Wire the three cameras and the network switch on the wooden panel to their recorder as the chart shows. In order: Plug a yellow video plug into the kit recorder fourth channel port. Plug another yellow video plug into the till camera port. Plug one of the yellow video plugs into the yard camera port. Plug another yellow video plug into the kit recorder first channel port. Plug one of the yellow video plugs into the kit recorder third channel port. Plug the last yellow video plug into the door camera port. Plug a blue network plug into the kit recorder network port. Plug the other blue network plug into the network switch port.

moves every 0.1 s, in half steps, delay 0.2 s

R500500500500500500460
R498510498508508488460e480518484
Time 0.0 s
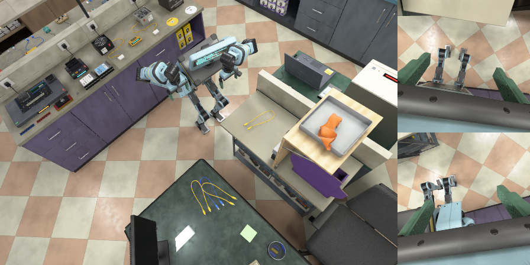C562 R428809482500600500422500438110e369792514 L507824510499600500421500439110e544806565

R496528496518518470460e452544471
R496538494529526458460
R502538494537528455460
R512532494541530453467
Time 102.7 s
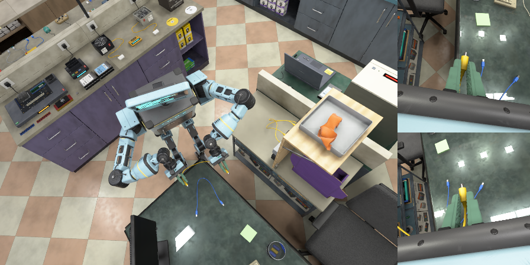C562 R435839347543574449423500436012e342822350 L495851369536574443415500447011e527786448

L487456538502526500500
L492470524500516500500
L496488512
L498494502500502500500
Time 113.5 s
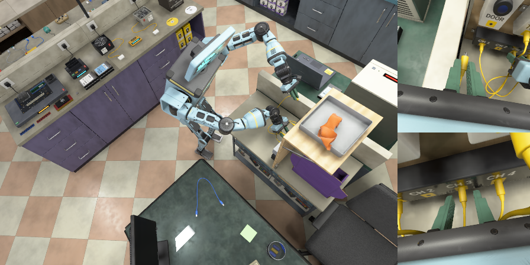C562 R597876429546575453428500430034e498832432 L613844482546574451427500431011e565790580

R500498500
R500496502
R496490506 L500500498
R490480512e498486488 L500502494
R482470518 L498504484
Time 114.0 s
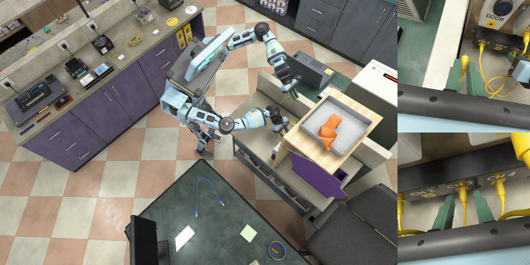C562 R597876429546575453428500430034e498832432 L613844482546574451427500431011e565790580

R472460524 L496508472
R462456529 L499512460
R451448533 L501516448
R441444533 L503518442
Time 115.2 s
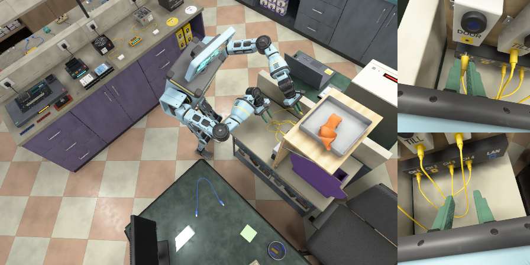C562 R565843446547575453429500430034e490818414 L617851459546574452428500431011e566796556

R468458506e484436492
R482476502500502502500e490458498
R492490500e496482500
Re500492502
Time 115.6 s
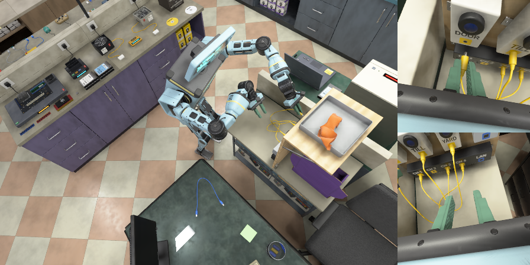C562 R554831447547574452428500431034e486801411 L617851458546574451427500431011e566797556

R500500500
hold
hold
L506502498
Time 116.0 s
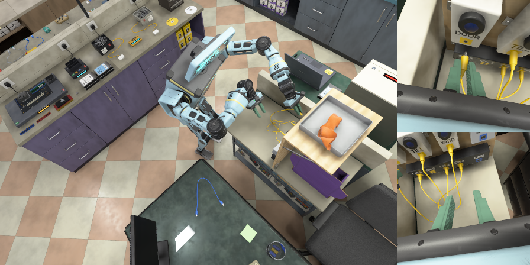C562 R553830447546575451427500432034e486798411 L617851458546574451427500431011e566797556

L512502494
L514502490500502500500
L514500490
L510500492
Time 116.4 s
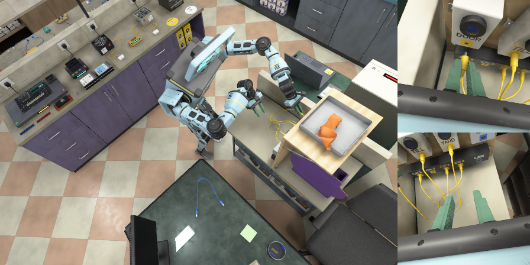C562 R553830447546575451427500432034e486798411 L618851458546574451427500431011e565797555

L506500494
L504500498
hold
hold
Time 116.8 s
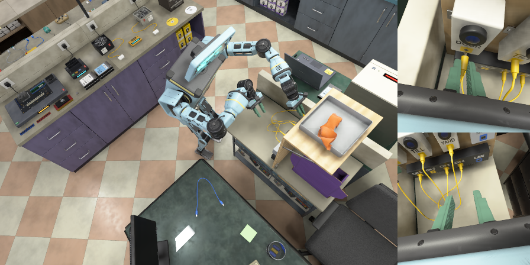C562 R553830447546575451427500432034e486798411 L620851456546574451427500432011e565799552

L502500500
L502500498
L504500494
L506500492
L508498492
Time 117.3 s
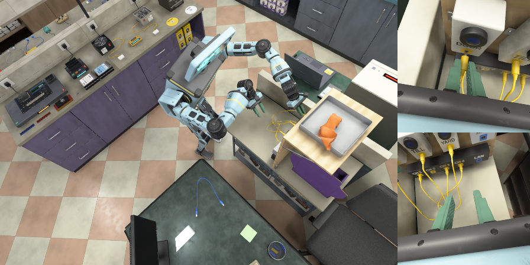C562 R553830447546575451427500431034e486798411 L621851456546574451427500432011e565799552

L510498488
L514498486
L514496484e494500482
L516496484
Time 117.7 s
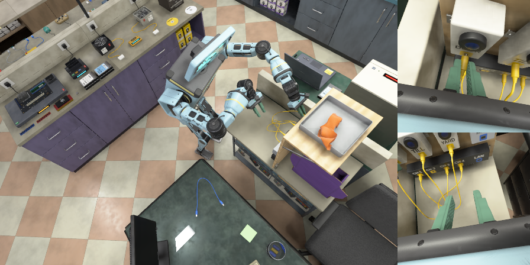C562 R553830448546574451427500431034e486798411 L622851455545575452427500432011e565800550

L514496488
L512496488
hold
hold
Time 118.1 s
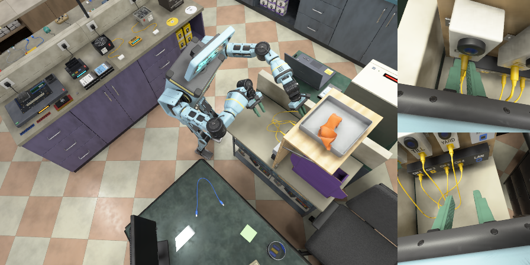C562 R553830448546574451427500431034e486798411 L623851454544576452427500432011e564800547

L506500496
L502502502
L500502502
hold
hold
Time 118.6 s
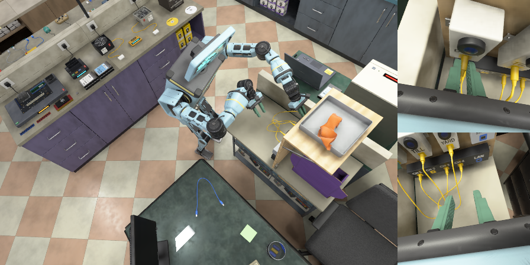C562 R553830447546575451427500432034e486798411 L623851454545575451427500432011e564800549

hold
hold
L500502500500500500523
hold
hold
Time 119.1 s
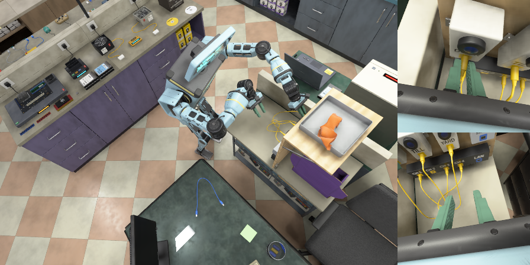C562 R553830447546575451427500432034e486798411 L623851454546574451427500432011e565800549

hold
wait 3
R498502498500498500500
R490506492500492500500e482486484 L500498500
R478510482500482498500e463484463 L498494502
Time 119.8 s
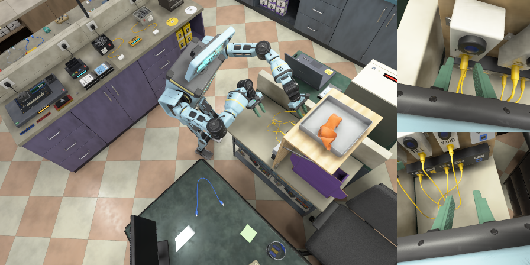C562 R553830447546575451427500431034e486798411 L623851454546574451427500432034e565800549

R464516469500472498500e443502441 L492486508
R451526457500462500500e419520423 L486478514
R445526453500458500500e403530419 L478466524
R447526455500458500500e399540428 L467460534
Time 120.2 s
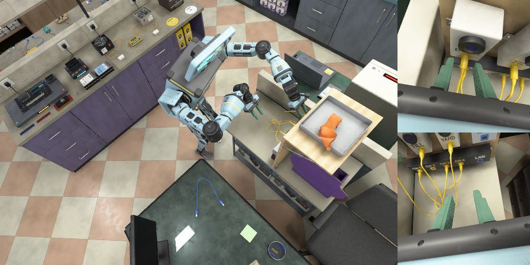C562 R549833444552574457436500423034e478797403 L622850455546574451427500432034e565799550

R455524463500466500500e409538445 L459460545
R468514476500476500500e433524465 L449458551
R482510486500486500500 L437472557500498500500
L425480557e491464564
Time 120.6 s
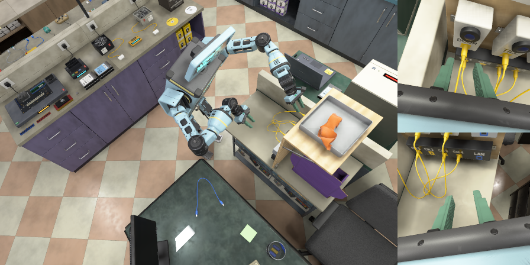C562 R538838435561574473460500408034e457804387 L616843460546574451427500432034e565791560

L417490553502496500500e487464556
L409500551502494502500e489478550
L407506547500494502500e489482542
L405508545500494502500
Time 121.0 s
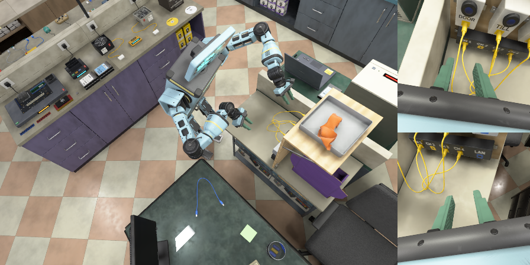C562 R535839433564574479468500405034e452806385 L599837474547574452428501430034e563783575

L409504543500494502500
L417508539500494502500
L434506531500494500500e492486508
L452504521
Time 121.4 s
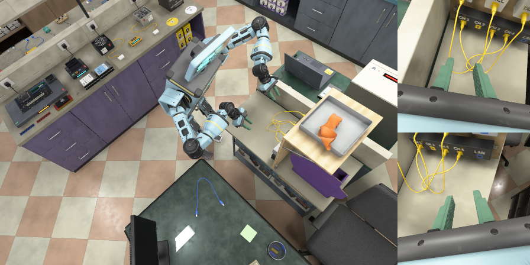C562 R535839433564574479468500405034e452806385 L579838484549574454431500427034e561781583

L474502512
L490502504
hold
hold
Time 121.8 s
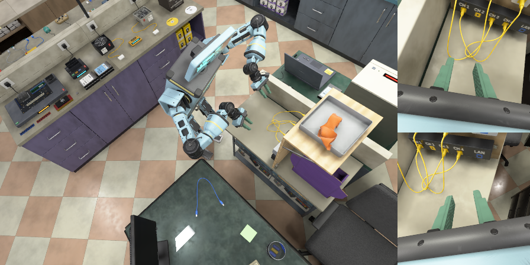C562 R535839433564574479468500405034e452806385 L568839489550574455433500425034e560779585

hold
hold
B500499499
B500496492
B500489478
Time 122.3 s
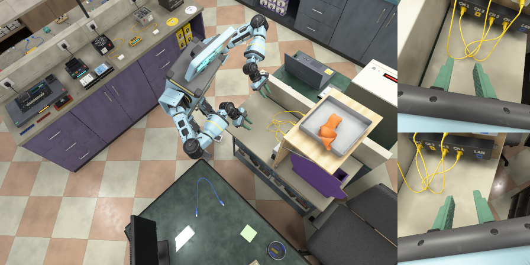C562 R535839433564574479468500405034e452806385 L568839489550574455433500425034e560779585

B500481463
B500475450
B500471442
L498500500 B499469438
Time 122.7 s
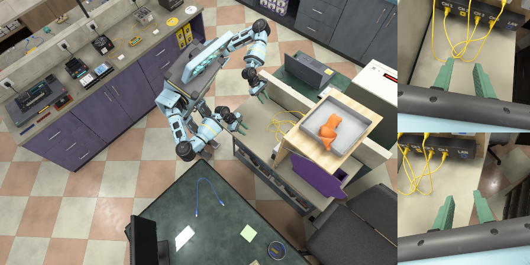C562 R525839421562574473460500408034e441806381 L562839474546574451428500431034e561779573

B499469439
B499471444
B500476453
B500483466
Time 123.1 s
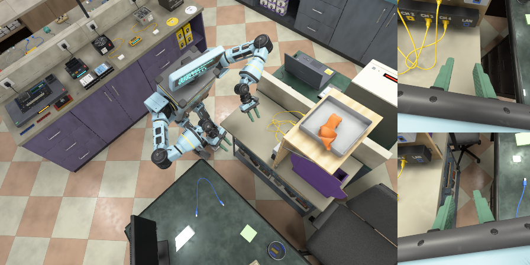C562 R496839395556574463444500417034e408806372 L543839441537574444416500446034e561779540

B500491480
B500496491
B503494486
B506486470
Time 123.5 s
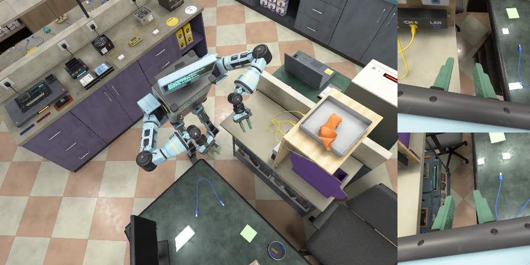C562 R481839385552574458437501422034e387806370 L531839427532574441412501453034e558779520

B508478454
B509471442
B510468436
B511468434
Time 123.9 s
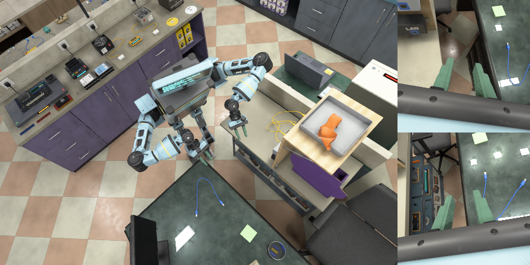C562 R465839374547574452429500430034e373806369 L520840411525574438407500463034e556779504

B510471439
B509475447
B506481461
B503489477
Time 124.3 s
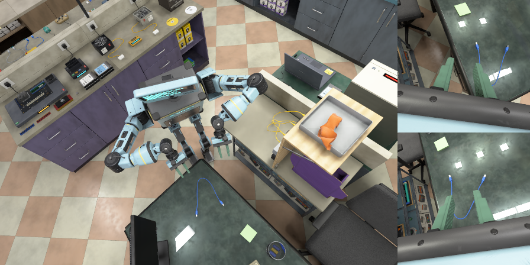C562 R431839357538574444417500444034e340806370 L492840382513574434402500481034e545779467

hold
hold
hold
hold
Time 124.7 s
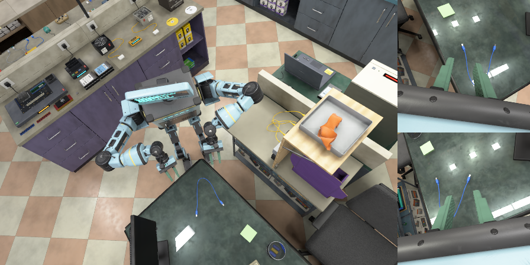C562 R420839354534574442414501449034e326806372 L481839375509574434401501487034e539779452

hold
hold
hold
hold
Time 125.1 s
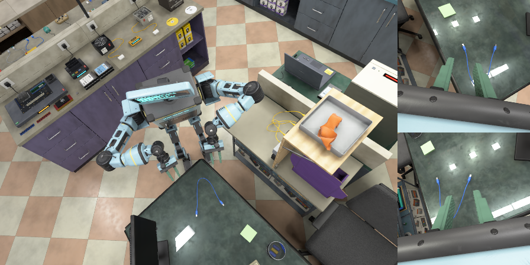C562 R421839354534574442414500449034e327806372 L482839376509574433401500487034e539779453

hold
R506510492500504500500 L512502494500498500500
R512520482500510500500 L530506486500496500500
R524536468500518500500 L552510475500492500500
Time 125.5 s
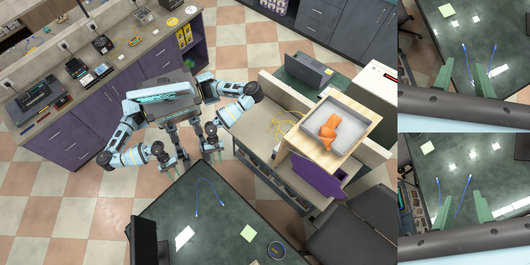C562 R421839354534574442414500449034e327806372 L483839376509574433401500487034e539779453

R533548458500522500500 L571514465500490500500
R537562453500526502500 L587516457500488500500e518518516
R539570451500528500500 L595516453500486500500
R535578453500528500500e566536491 L597516451500486500500
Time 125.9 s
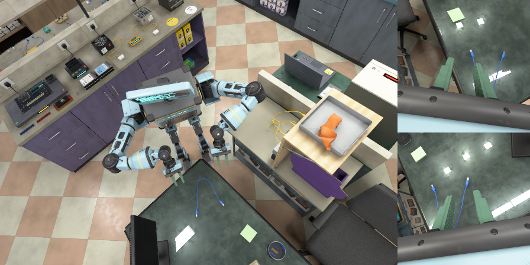C562 R426846348527574439408500460034e335810370 L493841371512574434402500482034e542782455

R531584458500524500500e560540495 L597518453500486500500
R529588462500522500500e556544499 L591516457500488500500
R525590466500520500500e554550503 L577514463500490500500
R524588468498518500500e552548505 L556508473498492498500
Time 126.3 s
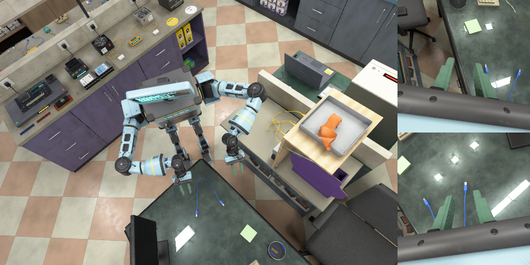C562 R434865336513575435402500481034e349818367 L516846359520575436404500471034e545787457

R522590470500518500500e552548509 L536508483500494498500
R518586474500514500500e544546513 L518502492
R514578480500510500500e534542513
R506570486e524538512 L500500500
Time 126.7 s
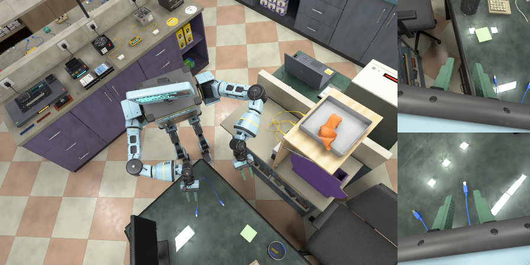C562 R439885329503575433400500495034e361829368 L527848354523574437406500466034e545789456

R502560492e514530510
R502540494498500498500
R500530498
hold
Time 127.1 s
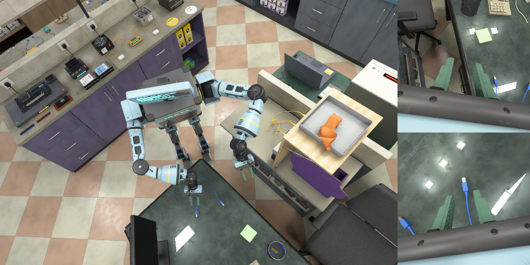C562 R441899326501575433400500499034e367836371 L527847353523574437406500466034e545789456

hold
R500500500
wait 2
R498506494
R498512486
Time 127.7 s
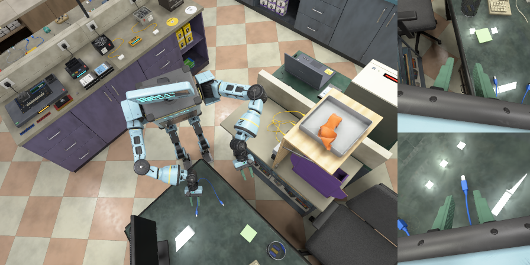C562 R441901326501574433400500499034e367839372 L527847354523574437406500466034e545789456

R498522474
R498530468
R498532468500502500500
R500530472
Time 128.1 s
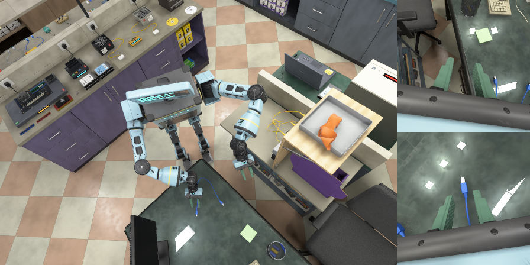C562 R440904323501574433400500499034e368840372 L527847354523574437406500466034e545789456

R498528484500500500500
R498526494
R500518498
R500514500
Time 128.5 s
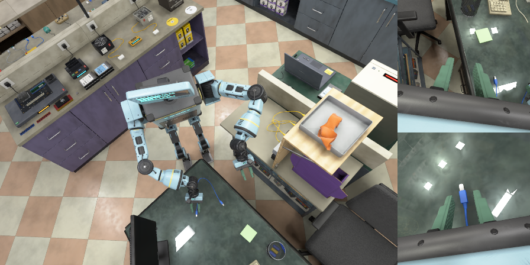C562 R440911317500574433400500500034e371844374 L527847353523574437406500466034e545789456

hold
R500502500
R500500500500500500466
hold
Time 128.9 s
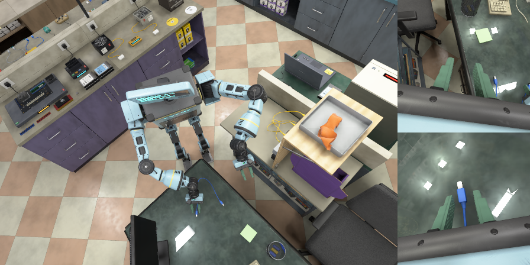C562 R440914317500574433400500499034e372845375 L527847353523574437406500466034e545789456

R500500500
hold
hold
hold
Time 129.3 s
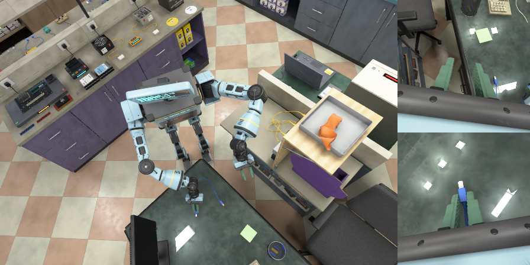C562 R440914317500574433400500499013e372845375 L527847353523574437406500466034e545789456

R500490500 L488506498500498500500
R500478500e494482490 L474512494500496502500
R494466502e486474486 L454522487498492502500
R486458506500498500500 L438530485498488500500
R474454512500494500500 L422534481500486500500e457502435
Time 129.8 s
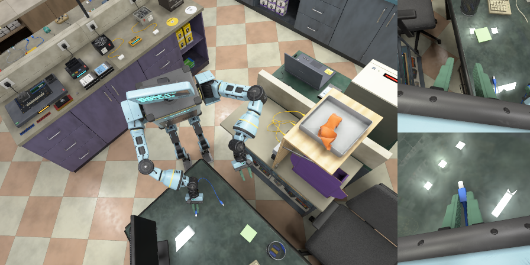C562 R440912317500574433400500499012e371844374 L525849353524575438407500464034e544789454

R458460519502492500500 L416540481500486500500e451508429
R444468527502488500500 L418544481500486500500e445512429
R436476531500486500500 L424550481500486502500e443520433
R435484533500488500500 L426560483500488500500e443530437
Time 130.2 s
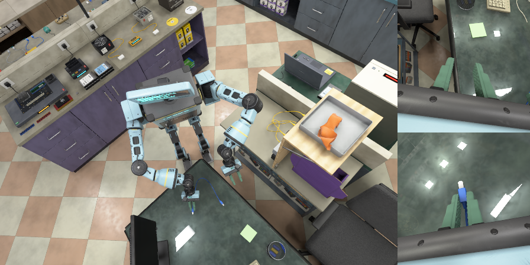C562 R434902320503574433400500495012e361838371 L509856349530574440411500455034e535791440

R444484529500488500500 L428562483498488500500e439538439
R456494523500490502500 L432572485500488500500e437544443
R472492512500494500500 L436568485500488500500
R486498506 L438572487500490500500
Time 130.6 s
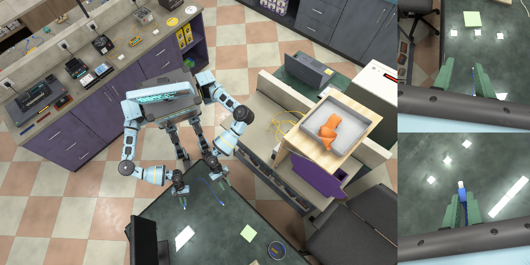C562 R421898327510575434401500486012e343834370 L493869345536574444416500446034e522797426

L442568485498490502500
L454572487500492502500e444552471
L470568492500494500500e454546479
L484562494e470542490
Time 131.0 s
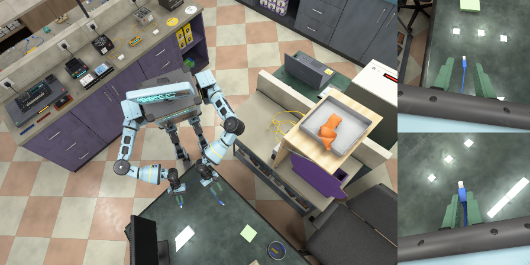C562 R417897328511575434401500483012e338833371 L480884342541574447421499439034e509809416

L496554494e482538496
L502538496e490526498
L500528498
L500512498
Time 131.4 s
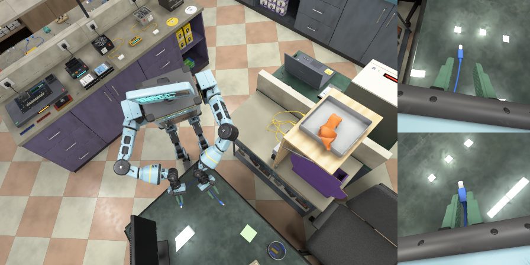C562 R417897328511575434401500483012e338833371 L476898340542574448423500437034e501818413

L500504500
hold
hold
L506506494500496500500
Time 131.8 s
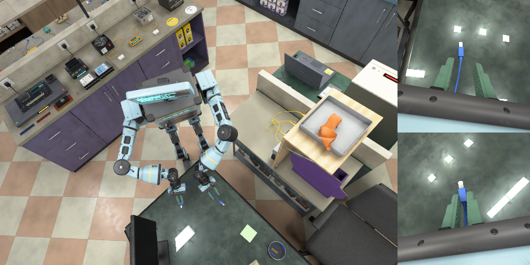C562 R417897328511575434401500483012e338833371 L476901340542574448422500437034e500821413

L512514488500490500500
L518524482500484500500
L524532476502480500500
L524534476502480500500
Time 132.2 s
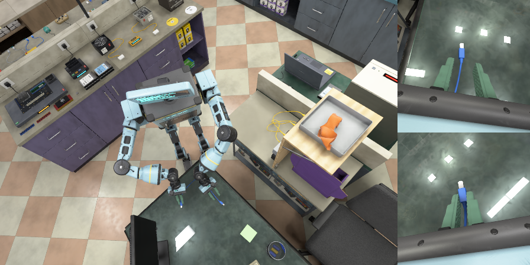C562 R417897328511575434401500483012e338833371 L477903338544574449425500434034e499823413

L522534478500484500500
L514530486498490500500
L506526496
L502520498500498500500
